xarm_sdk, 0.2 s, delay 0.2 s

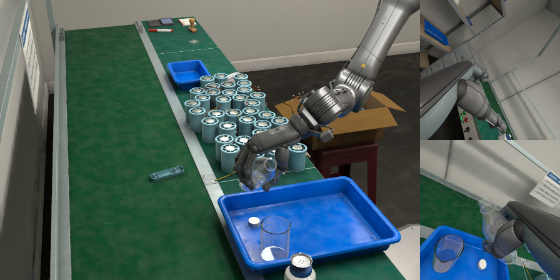R 734 -452 167, 26 -12 -96, 57 -78 25, 22, tips 18 34 146, 25 71 148, 5 77 148, -15 86 144, -33 106 130. L 685 377 276, 37 -92 9, -93 -37 2, 114, tips 18 13 147, 25 -124 148, 5 -124 149, -15 -125 145, -33 -123 122. Camera 1721 24 894, -75 -46 -48, -52 86 -2
right.set_servo_cartesian([733.6, -452.3, 167.0, 165.3, -7.7, 38.3])
right.set_gripper_position(167)
right.move_thumb(17.8, 33.5, 146.3)
right.move_index(24.6, 70.7, 147.8)
right.move_middle(4.9, 76.8, 148.3)
right.move_ring(-15.1, 86.4, 144.2)
right.move_little(-33.1, 106.4, 129.9)
left.set_servo_cartesian([685.5, 377.3, 275.6, 12.5, -84.6, 99.6])
left.set_gripper_position(850)
left.move_thumb(17.9, 12.6, 147.0)
left.move_index(25.1, -124.1, 148.4)
left.move_middle(4.7, -124.5, 149.1)
left.move_ring(-14.9, -125.3, 144.7)
left.move_little(-33.4, -123.0, 122.4)

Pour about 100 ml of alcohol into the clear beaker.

right.set_servo_cartesian([724.1, -461.4, 133.1, 162.1, 8.5, 38.5])
right.set_gripper_position(53)
right.move_thumb(18.2, 49.1, 142.9)
right.move_index(24.4, 64.0, 146.0)
right.move_middle(5.0, 72.5, 146.4)
right.move_ring(-14.8, 81.7, 143.3)
right.move_little(-32.3, 107.0, 129.9)
left.set_servo_cartesian([684.8, 377.2, 276.2, 11.1, -84.7, 100.9])
